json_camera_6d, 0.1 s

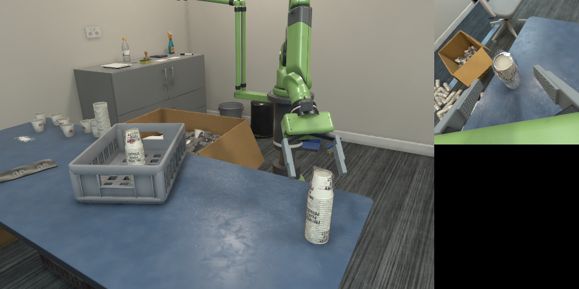R 222 59 731, 9 91 -40, -100 6 -7, 104. Camera 491, -3 -93 -38
{"arm": {"position": [0.222, 0.059, 0.731], "rotation": [0.040, -0.409, -0.912, -0.995, 0.064, -0.072], "gripper": 0.104}}

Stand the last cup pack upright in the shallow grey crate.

{"arm": {"position": [0.226, 0.098, 0.723], "rotation": [0.040, -0.410, -0.911, -0.995, 0.064, -0.072], "gripper": 0.104}}
